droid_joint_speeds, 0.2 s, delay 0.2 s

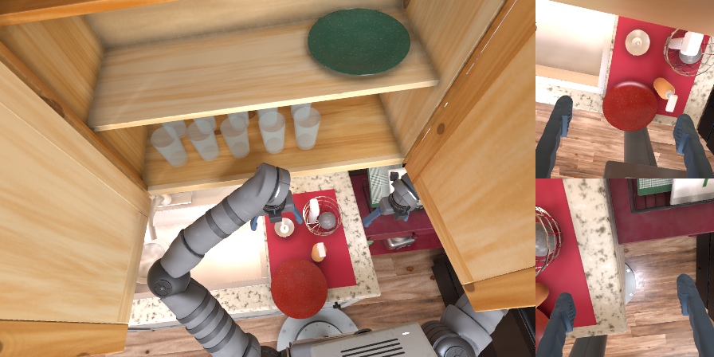R joints 113 54 -93 116 -113 122 -159, 437 -241 202, 0 0 -100, 0 -100 0, 124. L joints 130 34 -88 94 -108 142 -167, 425 143 391, 0 0 -100, 0 -100 0, 124. Camera 134 140 1214, 47 1 -88, -13 -99 -8

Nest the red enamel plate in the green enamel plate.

[0.00, 0.01, 0.00, 0.00, 0.00, 0.00, 0.00, 0.00, -0.08, -0.20, 0.08, 0.04, 0.21, -0.29, 0.35, 0.32]
